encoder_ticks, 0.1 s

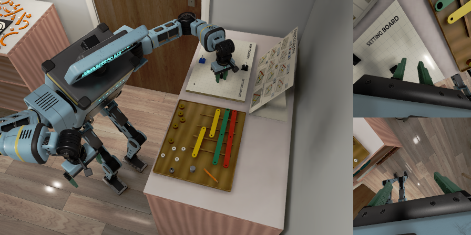R joints 19 125 30 118 126 -86 40, 394 -338 236, 0 0 -100, 0 -100 0, 110. L joints 122 77 -82 101 -88 98 -3, 466 477 96, -1 0 -100, -44 -90 0, 31. Torso joints 345. Base. Camera 994 -493 1239, -39 45 -80, 78 62 -4
2264,3465,2392,3394,3486,1069,2504,110,3433,2929,1112,3194,1044,3165,2014,31,345,0,0,2048

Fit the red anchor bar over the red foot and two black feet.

2263,3465,2392,3395,3485,1070,2504,110,3429,2837,1114,3151,1038,3159,1989,31,346,0,0,2048
